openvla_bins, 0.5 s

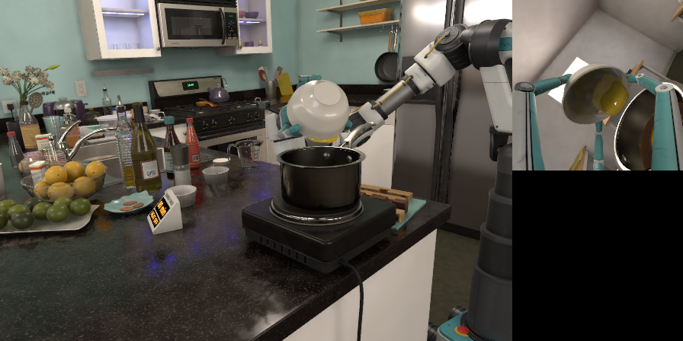R 126 -120 721, 20 1 -98, 11 99 3, 107, tips 0 -59 198, 50 31 199, -52 34 199. Base. Camera 371, -5 -96 -28

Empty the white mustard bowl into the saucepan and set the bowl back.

129 131 126 154 125 133 134 128 128 128 128 128 128 128 128 128 128 128 128
